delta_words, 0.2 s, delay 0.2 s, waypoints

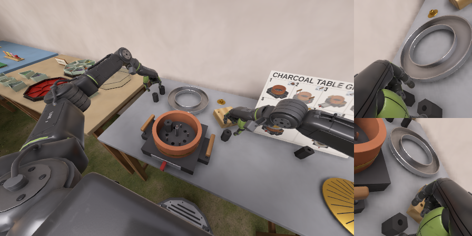R 240 422 322, -3 100 5, -41 -6 91, 34, tips 15 13 125, 15 80 125, 6 44 74, -10 40 66, -21 39 60. L -137 407 605, 6 100 2, -92 7 -39, 33, tips 15 -14 124, 15 -80 126, 6 -43 74, -10 -40 66, -22 -39 60. Base. Head 23 48. Camera 516, 0 75 67, 100 0 0

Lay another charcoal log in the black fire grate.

R near 1 tipaway 0 close 1t500499500i501500500m499500500r500500499l500500500 L left 4 down 12 away 11 cw 1 open 1t500499500i500501500m500500499r500500500l500500500 B500500500 E499500
